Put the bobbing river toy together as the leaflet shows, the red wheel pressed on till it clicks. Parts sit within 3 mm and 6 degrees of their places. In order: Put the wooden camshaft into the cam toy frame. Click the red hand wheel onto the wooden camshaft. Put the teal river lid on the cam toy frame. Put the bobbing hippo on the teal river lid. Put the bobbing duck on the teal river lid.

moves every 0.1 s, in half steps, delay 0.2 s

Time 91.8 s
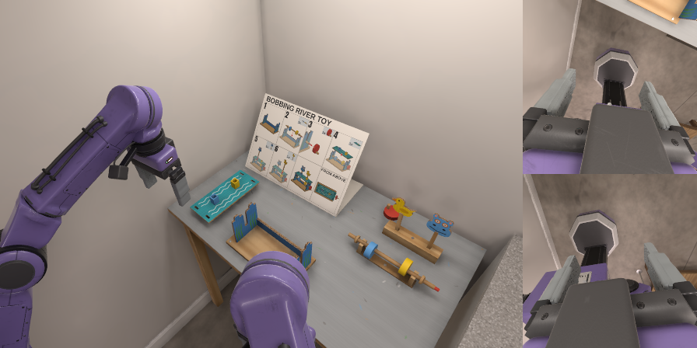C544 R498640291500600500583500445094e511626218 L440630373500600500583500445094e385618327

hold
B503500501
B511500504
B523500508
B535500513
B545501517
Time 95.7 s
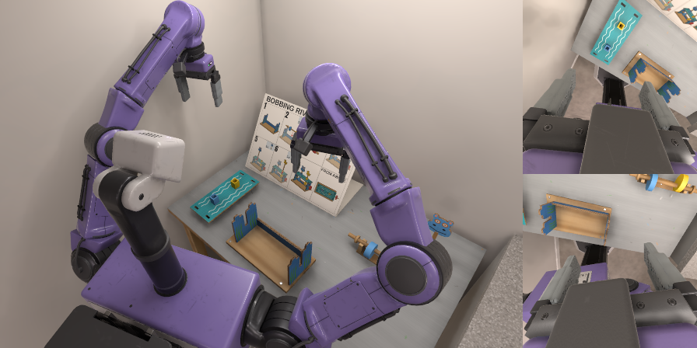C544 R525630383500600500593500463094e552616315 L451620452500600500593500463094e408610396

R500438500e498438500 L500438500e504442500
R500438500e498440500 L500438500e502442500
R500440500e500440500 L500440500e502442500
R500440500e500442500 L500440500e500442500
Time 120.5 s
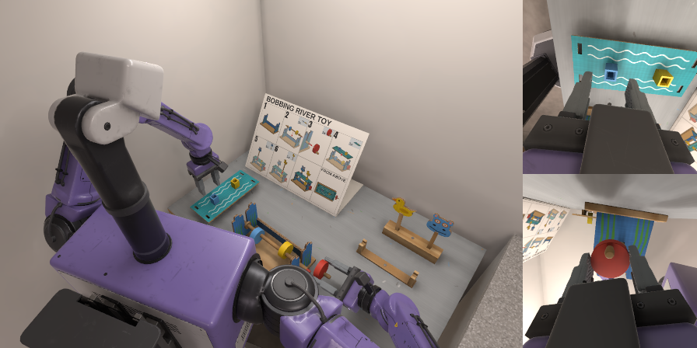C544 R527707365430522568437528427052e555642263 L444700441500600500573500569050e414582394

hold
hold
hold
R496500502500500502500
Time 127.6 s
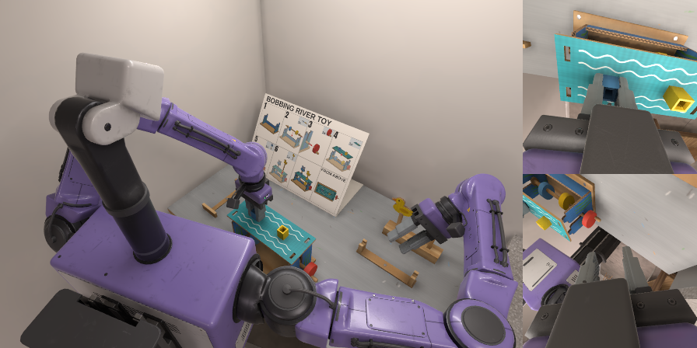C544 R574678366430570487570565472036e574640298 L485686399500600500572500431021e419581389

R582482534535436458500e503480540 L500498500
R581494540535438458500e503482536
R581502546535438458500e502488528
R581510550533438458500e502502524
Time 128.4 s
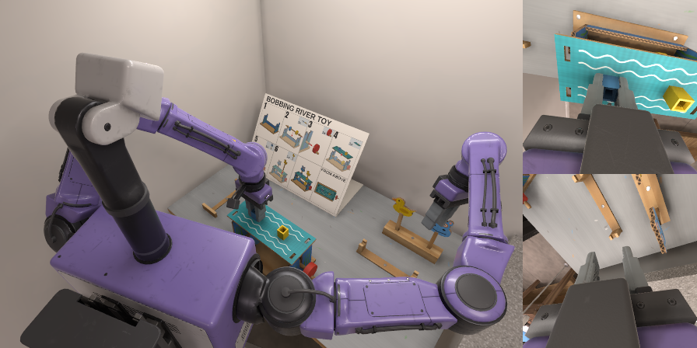C544 R599675377476596486585527544036e576636310 L485686399500600500572500431021e419581389

R548506535522462473500
R531504522515474483500
R515502513509486491500
hold
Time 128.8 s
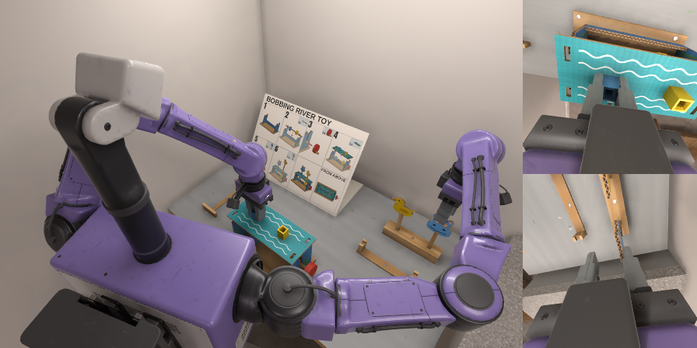C544 R610676384496600496573506568036e576638311 L485686399500600500572500431021e419581389

hold
hold
hold
L500500502
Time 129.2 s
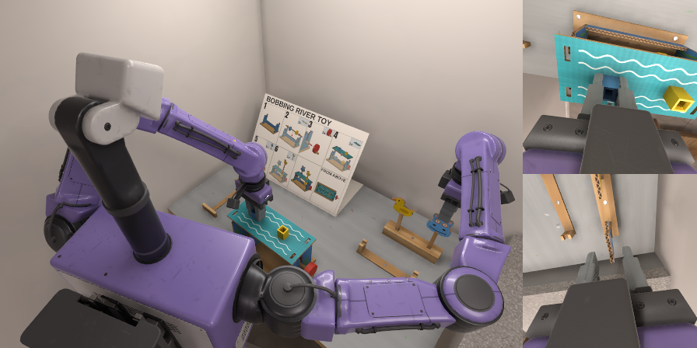C544 R612677385500600500569500572036e576638311 L485686399500600500572500431021e419581389

L500504502500502500500
L500508502
L500512502
L500514500
L500514500
L500514500
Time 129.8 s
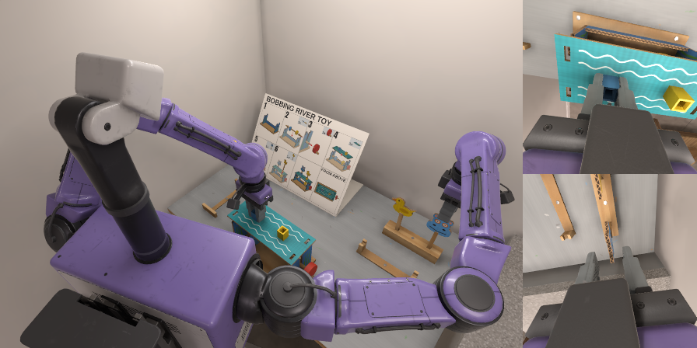C544 R611677385500600500569500572036e576638311 L485687399500600500572500430021e419581389

L500514500
L500514500
L500514500
L500510500
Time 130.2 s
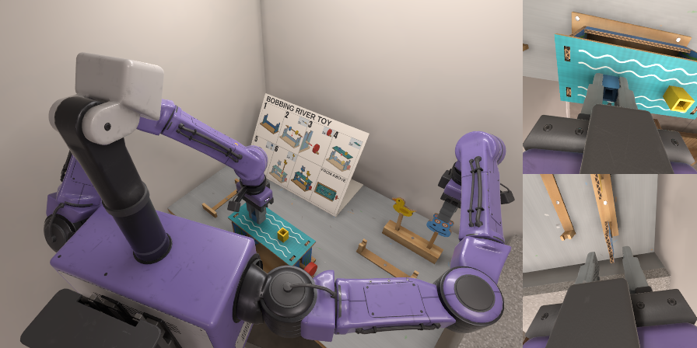C544 R611677385500600500569500572036e576638311 L486690399500600500572500430021e421582389

hold
hold
hold
R498516500
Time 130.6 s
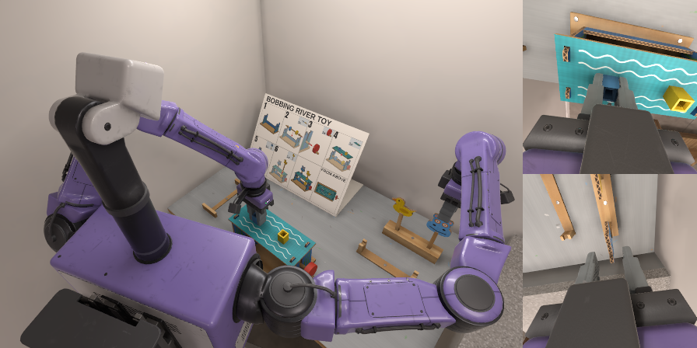C544 R612677385500600500569500572036e576638311 L486692399500600500572500430021e422583390

R498536500
R498562500
R500582500
R500586500
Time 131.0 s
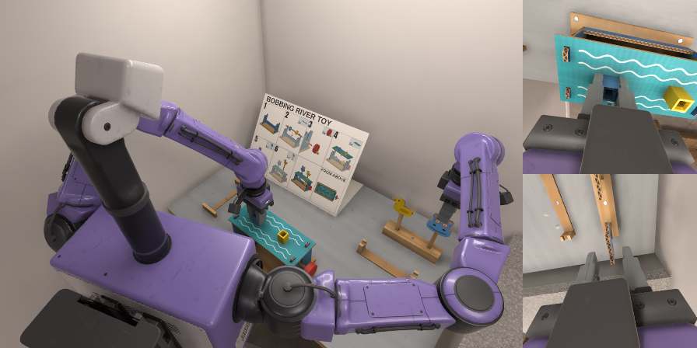C544 R611678385500600500569500572036e576638311 L486692399500600500572500430021e422583390

R500582500
R500564500
R498546500
R498526500
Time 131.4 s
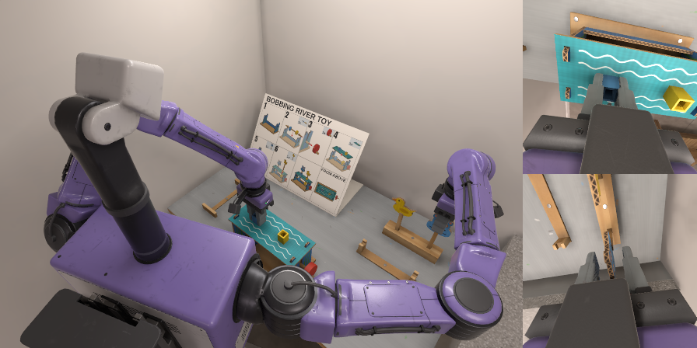C544 R611691385500600500569500572036e576640310 L486692399500600500572500430021e422583390

hold
hold
R500500500500500500464 L500500500500500500523
R500500500
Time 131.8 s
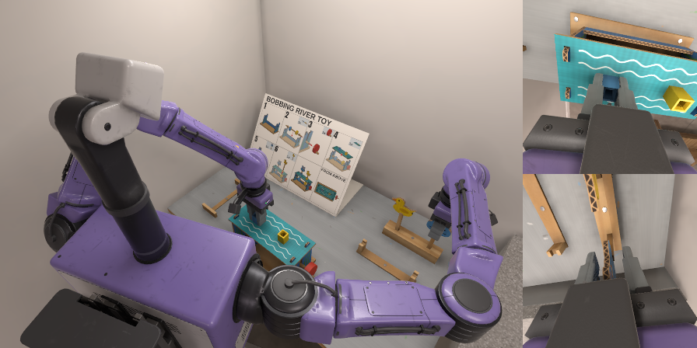C544 R611697385500600500569500572036e576641309 L486692399500600500572500430021e422583390

hold
hold
hold
hold
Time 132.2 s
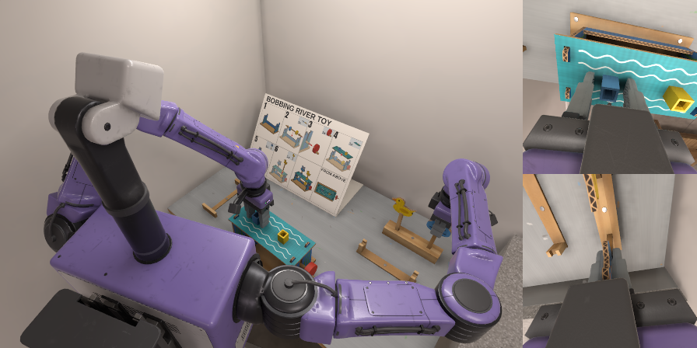C544 R611697385500600500569500572010e576641309 L486692399500600500572500430044e422583390

R498484500 L498486500
R498468500 L498472502
R494442498 L496452506
R486422495 L489442515
R469406488 L478440535
R449400480 L464448558500498500540
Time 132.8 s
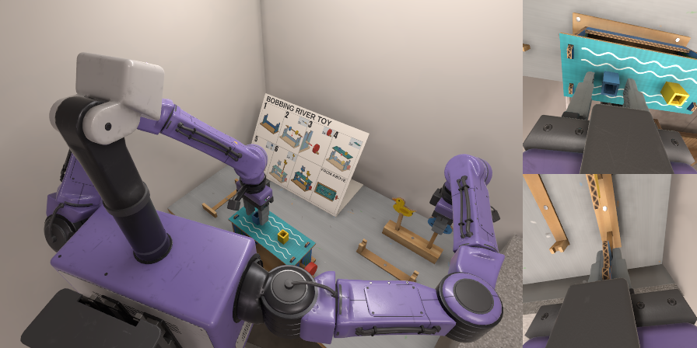C544 R611692385500600500569500572010e576641309 L485687400500600500572500430044e420582389

R426398471 L448464585500498500540
R406400463 L435480604500496500540
R390408466 L426492619500496500517e436510550
R380418474 L423498625
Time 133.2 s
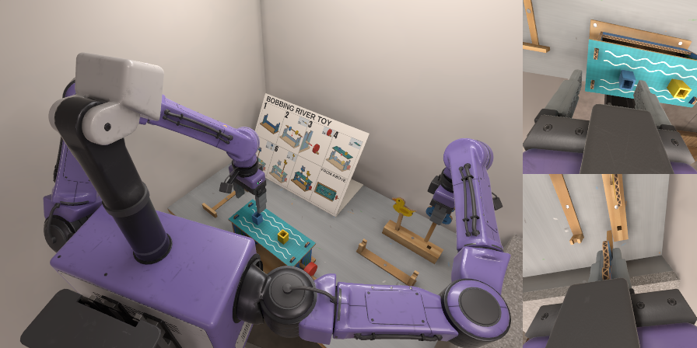C544 R603677382500600501569499572010e576638305 L480680408500600500572500431085e413579391

R368434489 L425500621
R361448506 L430500613500498502500
R354462520 L441500594
R349472532e507488541 L453500575
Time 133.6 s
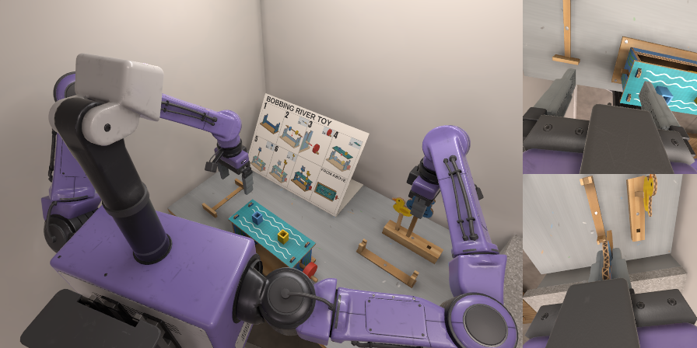C544 R585664379501600501569499572010e575637300 L469679427501600500573499432094e403581398

R347478535e506484559 L471500548502498500500
R347480539e505482571 L484500525
R345480539e503476578
R345480539e498470588
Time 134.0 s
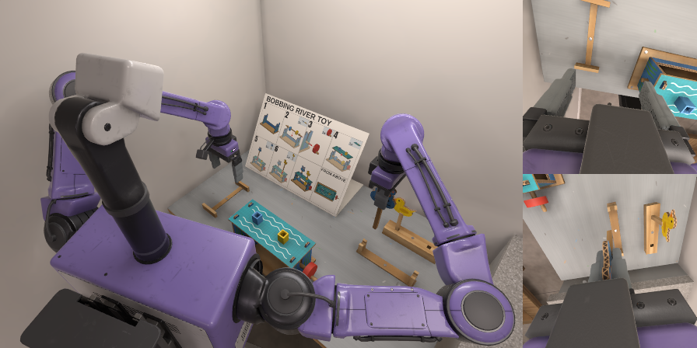C544 R563660383501600500569500572010e575635305 L462679438500600499574500433094e398583403

R345480539e491464596
R345480539e485462603
R345480541e476458609
R343480539e466454614
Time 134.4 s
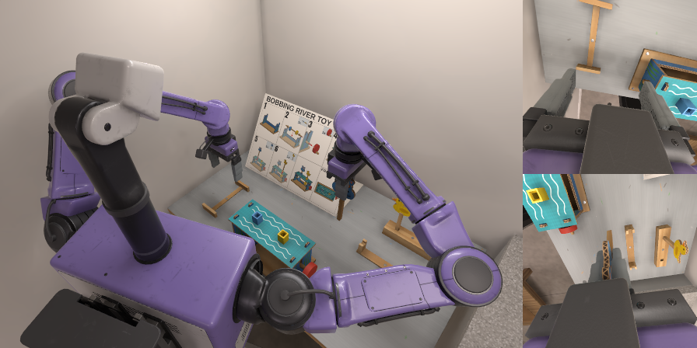C544 R539656390501600500569500572010e575630317 L462679439500600500574500433094e397583403

R343482537e458454613
R343486533e448456615
R344492527e440460610
R348500519e437466602
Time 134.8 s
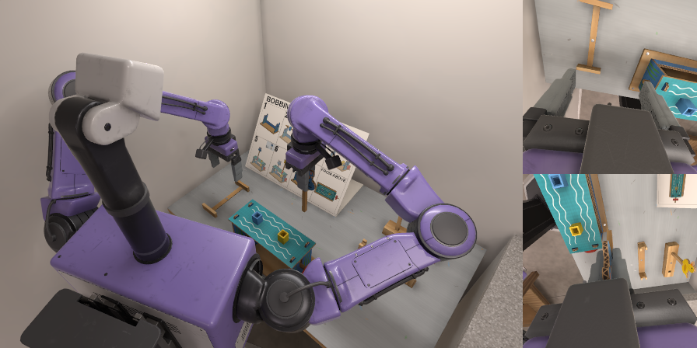C544 R516653396501600500569500572010e571623334 L462679439500600500574500433094e397583403

R365512511502500502500e440478588
R387522504e449490571
R420528500
R448528498
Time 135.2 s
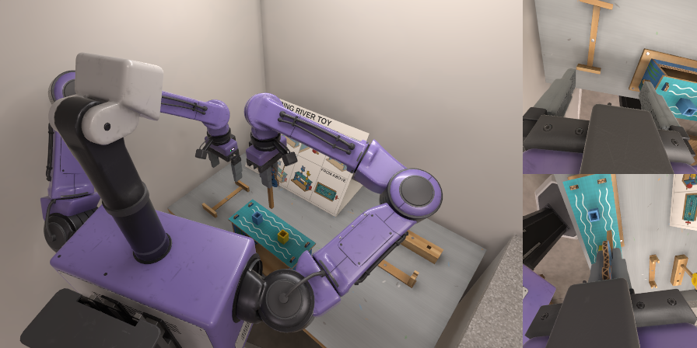C544 R494653399501600500569500572010e562617351 L461679439500600500574500433094e397583403

hold
R488512499
hold
hold
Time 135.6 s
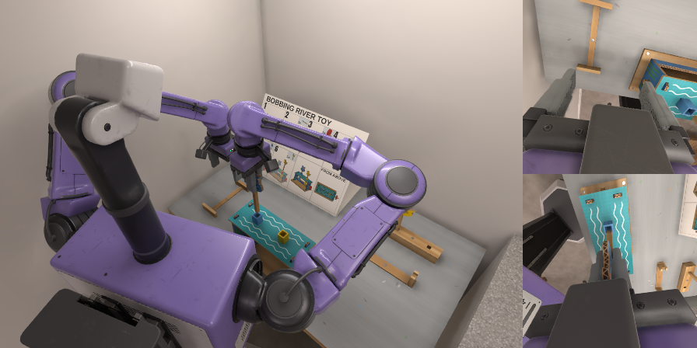C544 R486657399500600500569500572010e557617357 L462679439500600500574500433094e397583403

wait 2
R500506500
R500514500
R500526498
R500534498
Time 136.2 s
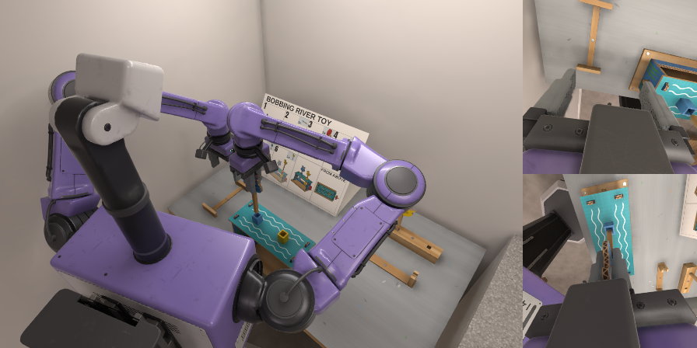C544 R485658399500600500569500572010e557618357 L462679439500600500574500433094e397583403

R500550498e508534507
R500562500e507544509
R500574500e507554511
R500574500
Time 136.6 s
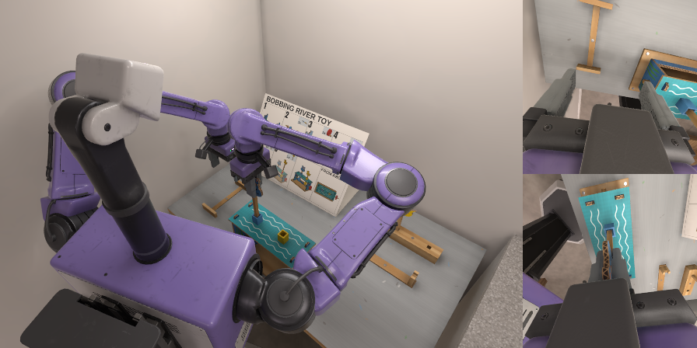C544 R485662399500600500569500572010e558620358 L462679439500600500574500433094e397583403

R500562500
R500546498
R500526500
hold
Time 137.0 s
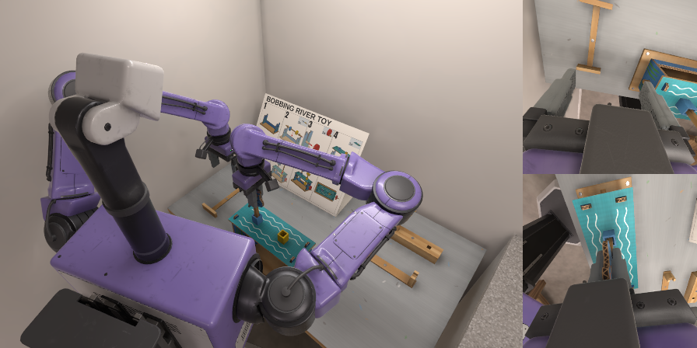C544 R486673399500600500569500572010e559628359 L462679439500600500574500433094e397583403

hold
R500502500
hold
hold
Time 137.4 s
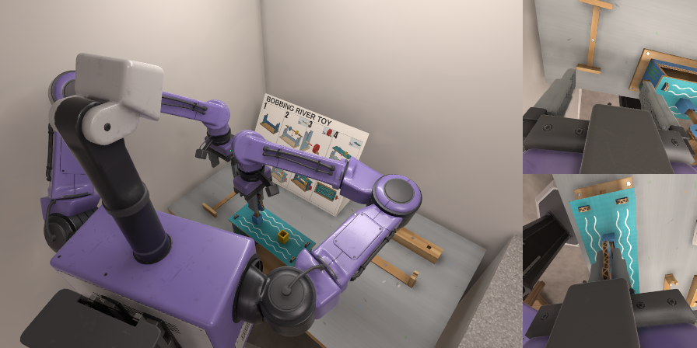C544 R486677399500600500569500572010e559630359 L462679439500600500574500433094e397583403

R500500498500500500526
hold
hold
hold
R500496500
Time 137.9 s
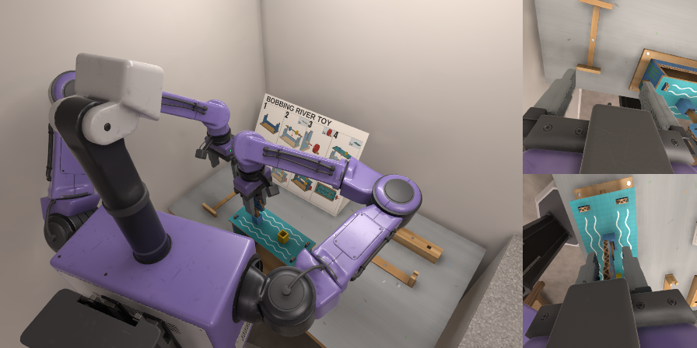C544 R486677399500600500569500572036e559630359 L462679439500600500574500433094e397583403

R500480500
R500458500
R500428500e492456495
R502404500e491442491
R514394501e495442484
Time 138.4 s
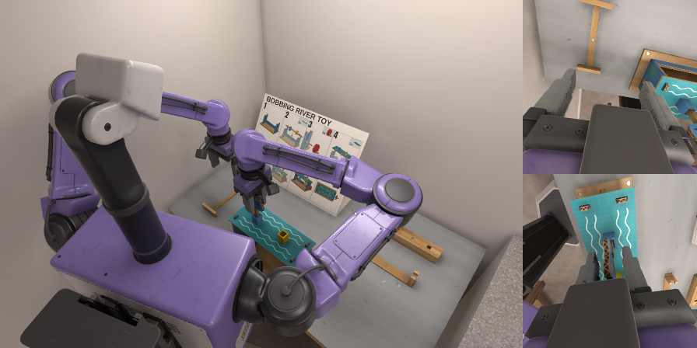C544 R486675399500600500569500572036e559628359 L462679439500600500574500433094e397583403

R532402502
R562430502
R590460504
R616490506498500498500e549520433
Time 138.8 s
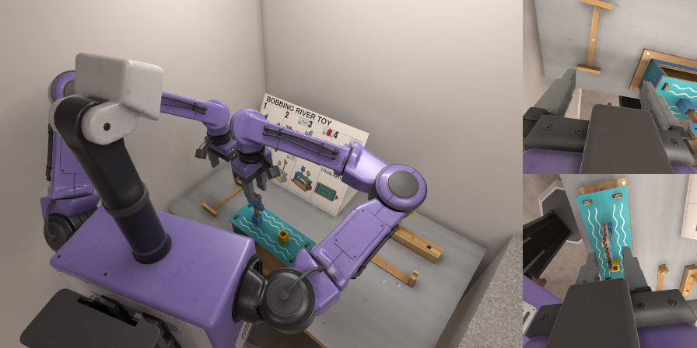C544 R487660399500600500569500572036e559620357 L461679439500600500574500433094e397583403

R634512507e553538428
R644526508e551546423
R650532508e548550421
R650534506498500496500e539548427
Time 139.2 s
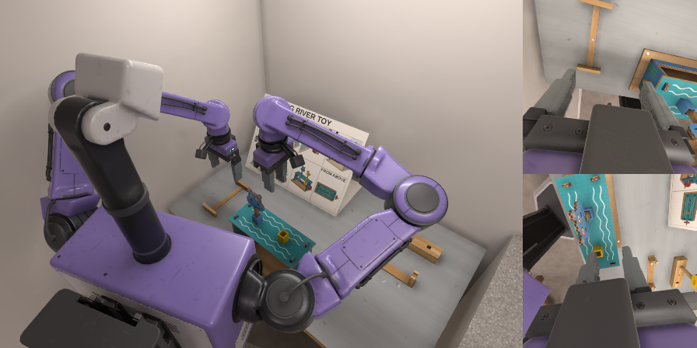C544 R503656400500600500569500572036e565621347 L462679439500600500574500433094e397583403

R650534506e533548430
R652534507
R652534507
R652534507498500498500
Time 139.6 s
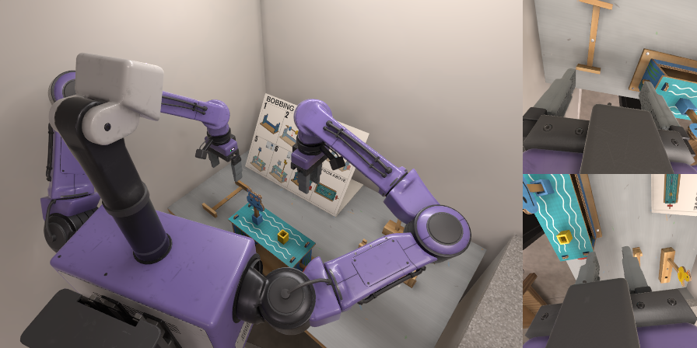C544 R525660401500600500569500572036e572628335 L462679439500600500574500433094e397583403

R652534507
R652534507498500496500e508530468
R650534508e506528478
R650536508e505530486
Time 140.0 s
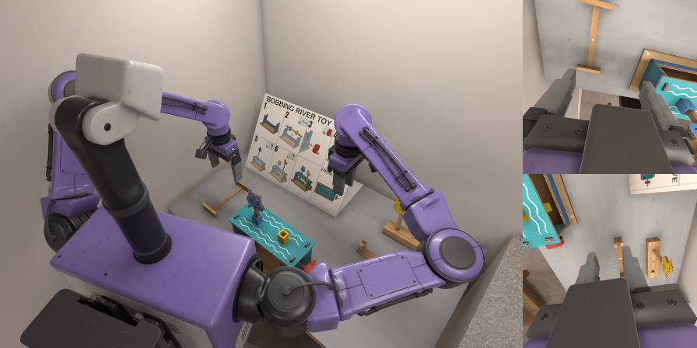C544 R548665402501600499569500572036e575633327 L462679439500600500574500433094e397583403

R648538506
R640544506498500498500
R628546503
R604544503
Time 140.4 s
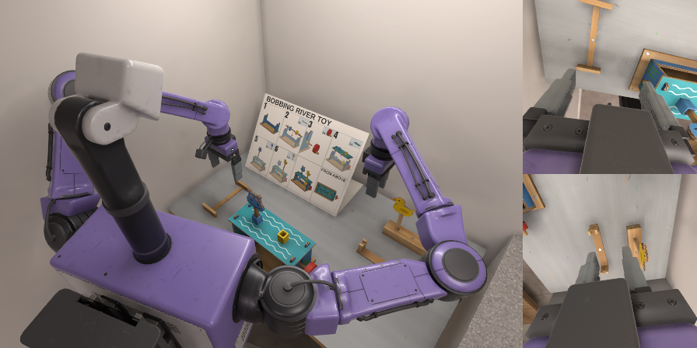C544 R571670403502600498569500572036e575638324 L462679439500600500574500433094e397583403

R580538502500500496500
R550526501
hold
R510506501
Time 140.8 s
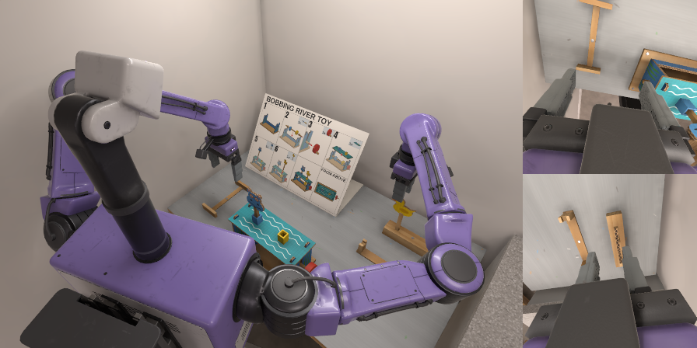C544 R589677404502600497569501572036e575640324 L462679439500600500574500433094e398583403

hold
hold
hold
R500514500
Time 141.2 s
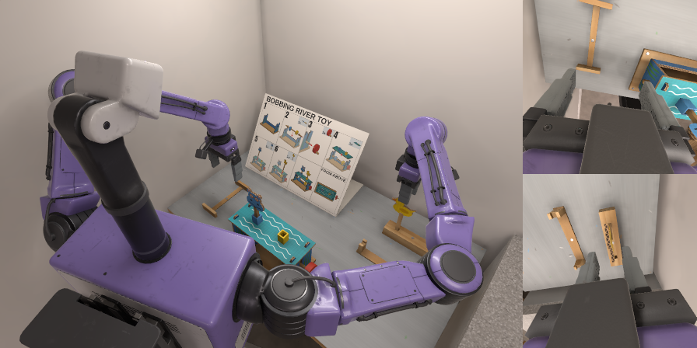C544 R592679404503600498569500572036e575641324 L462679439500600500574500433094e398583403

R500532500
R500556500e500524498
R502572500
R502578498
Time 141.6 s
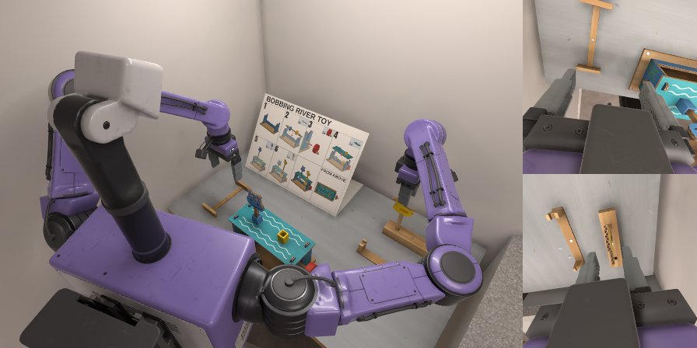C544 R592682404503600497569500572036e575641324 L462679439500600500574500433094e398583403

R502572498
R500558498500500500500
R500542498
hold
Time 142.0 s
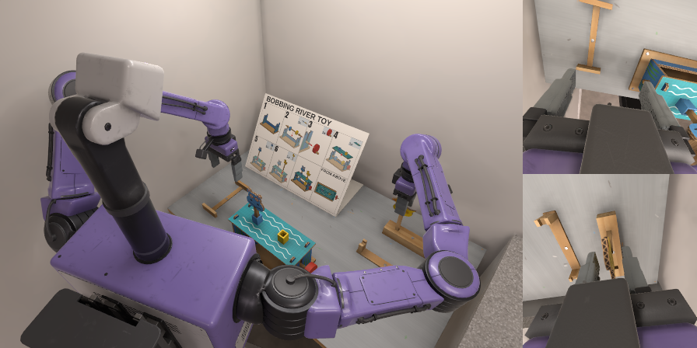C544 R593693404503600497569500572036e575645323 L462679439500600500574500433094e397583403

R500512500
hold
R500502500500500500464
hold
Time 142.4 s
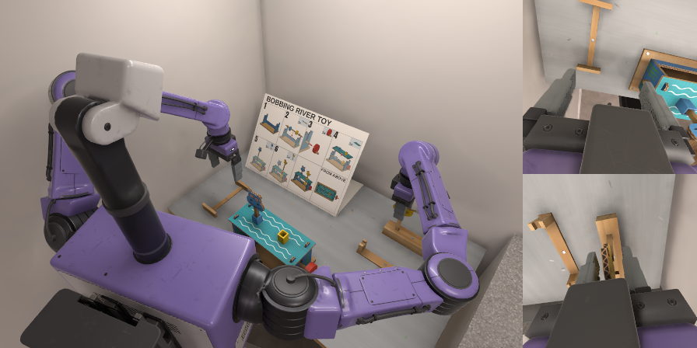C544 R593697404503600497569500572036e575647323 L462679439500600500574500433094e397583403

hold
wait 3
R500484500
R498468500
R494442500
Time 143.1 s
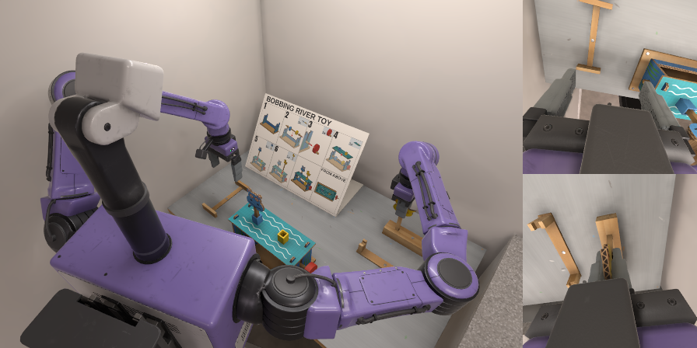C544 R593697403503600497569500572010e575647323 L462679439500600500574500433094e397583403

R484422497
R469408490e502474496
R449400480e503474486
R428398469500502502500
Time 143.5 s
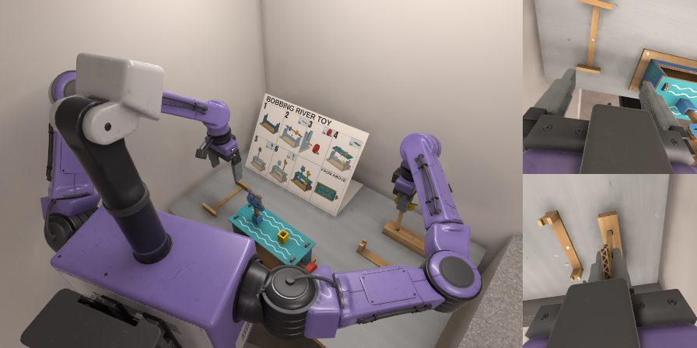C544 R592689403503600498569500572010e575644323 L462679439500600500574500433094e397583403

R408400462
R393406456
R383414454500500502500
R373426455
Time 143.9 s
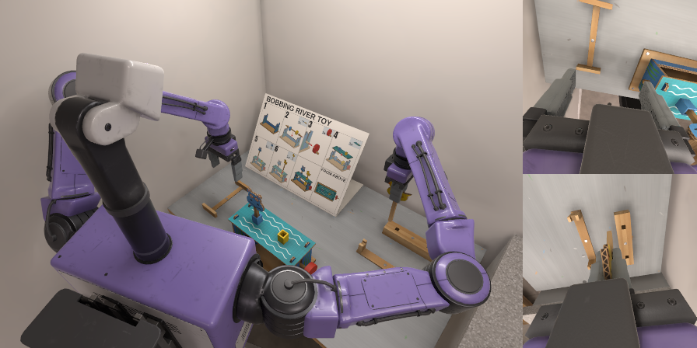C544 R581673399503600498570499572010e576640319 L462679439500600500574500433094e397583403

R365438456
R357450458500500504500
R352458460e498476506
R350462459e497476516
